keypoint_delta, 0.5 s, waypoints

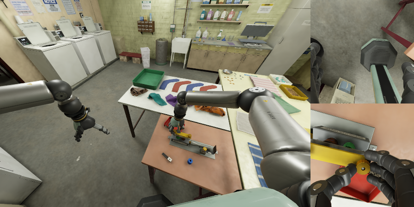R 150 676 425, -1 100 0, -100 -1 0, 18, tips 0 -17 144, 23 12 145, 0 19 146, -23 14 145. L -351 531 309, 0 100 0, 99 0 16, 126, tips 0 76 145, 23 -74 147, 0 -74 147, -23 -74 147. Base. Camera 1662, 0 69 73, 100 0 0

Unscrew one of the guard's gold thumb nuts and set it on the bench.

R498499501475500521527500479t500508498i500498500m500490497r500499500 L499500500 B500499500
